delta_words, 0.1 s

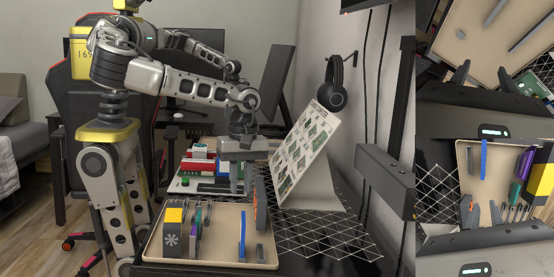R 85 334 849, 0 100 0, -98 0 -22, 23. L 108 317 1655, 0 100 0, 40 0 -92, 62. Base. Camera 1228, 1 25 97, 100 -2 0

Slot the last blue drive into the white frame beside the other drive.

R right 1 down 5 near 58 cw 12 L right 0 B500500500
